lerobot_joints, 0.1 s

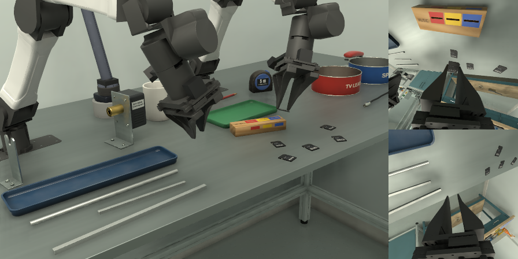R joints 16 35 64 61 73 25, 488 -110 957, 23 37 -90, 7 92 39, 20. L joints 9 31 74 60 66 -24, 477 179 933, 16 -44 -88, 61 74 -26, 23. Camera 1061 -620 1256, -70 62 -36, 67 74 -4
{"right_j1.pos": 15.5, "right_j2.pos": 35.3, "right_j3.pos": 64.3, "right_j4.pos": 60.9, "right_j5.pos": 72.9, "right_j6.pos": 25.1, "right_grip.pos": 26, "left_j1.pos": 9.1, "left_j2.pos": 31.5, "left_j3.pos": 74.1, "left_j4.pos": 59.8, "left_j5.pos": 65.6, "left_j6.pos": -24.0, "left_grip.pos": 31}

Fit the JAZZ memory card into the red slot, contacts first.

{"right_j1.pos": 18.8, "right_j2.pos": 36.8, "right_j3.pos": 63.7, "right_j4.pos": 55.3, "right_j5.pos": 68.6, "right_j6.pos": 30.8, "right_grip.pos": 26, "left_j1.pos": 8.7, "left_j2.pos": 30.6, "left_j3.pos": 75.0, "left_j4.pos": 59.5, "left_j5.pos": 59.3, "left_j6.pos": -30.8, "left_grip.pos": 28}
